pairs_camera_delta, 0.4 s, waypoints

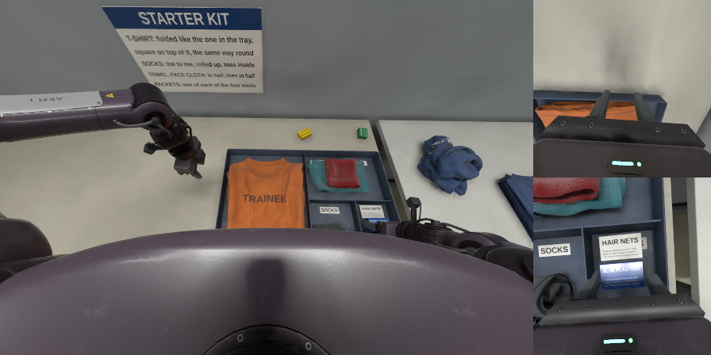R 401 168 631, 0 9 100, 100 1 0, 74. L -236 -30 623, -1 38 92, 3 -92 38, 44. Base. Head 0 63. Camera 693, 0 -45 -89

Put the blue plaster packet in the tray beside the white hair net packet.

R: position x=+1 y=+4 z=+7 rotation rx=+0.0 ry=+0.1 rz=+0.0 grip=-1 | L: position x=+0 y=+0 z=+0 | base forward=+0 left=+0 turn_left=+0.0 | head pan=+0.1 tilt=+0.0
